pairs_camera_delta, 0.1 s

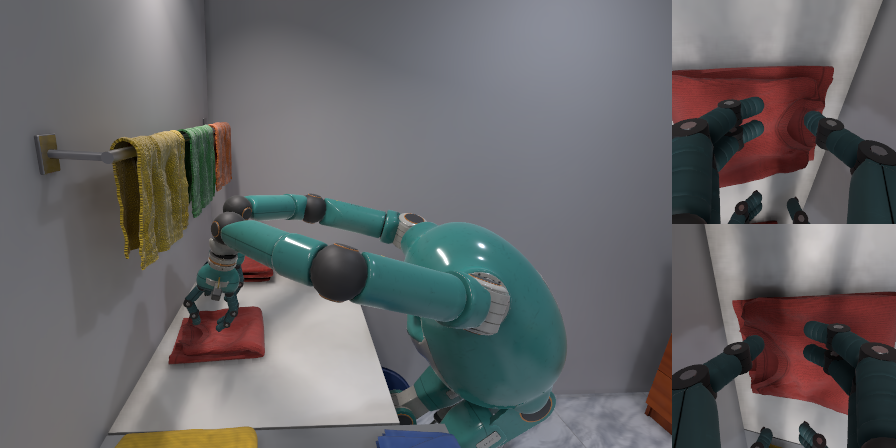R -315 183 990, -28 94 21, 94 22 26, 34, tips 0 -26 145, 12 25 146, -12 25 147. L -293 223 853, -29 91 30, -94 -21 -26, 35, tips 0 26 146, 12 -25 147, -12 -26 147. Base. Camera 1356, 6 -96 -29

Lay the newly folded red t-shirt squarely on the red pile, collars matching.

R: position x=+6 y=-16 z=-2 rotation rx=-0.1 ry=-0.8 rz=+2.6 grip=+1 thumb thumb_x=+0 thumb_y=+0 thumb_z=+0 index index_x=+0 index_y=+0 index_z=+0 middle middle_x=+0 middle_y=+0 middle_z=+0 | L: position x=+8 y=-15 z=-6 rotation rx=-0.3 ry=-0.7 rz=+2.1 grip=-1 thumb thumb_x=+0 thumb_y=+0 thumb_z=+0 index index_x=+0 index_y=-1 index_z=+0 middle middle_x=+0 middle_y=+0 middle_z=+0 | base forward=+0 left=+0 turn_left=+0.0
